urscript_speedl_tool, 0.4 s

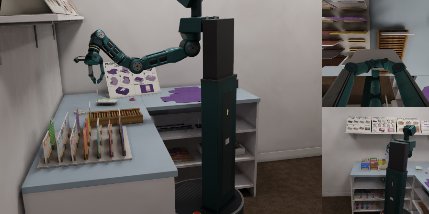R -370 330 1846, 1 100 1, 34 -2 94, 0, tips 0 -6 151, 6 3 151, -11 6 153. Base. Camera 603, -1 26 97, 100 4 0

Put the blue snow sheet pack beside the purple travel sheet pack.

speedl(in_tool([0.139, 0.142, 0.027, 0.03, -0.01, -0.02]), a=5)
rq_move(199)
set_thumb([0.000, 0.000, 0.000])
set_index([0.000, 0.000, 0.000])
set_middle([0.000, 0.000, 0.000])
set_base([0.000, 0.000, 0.000])
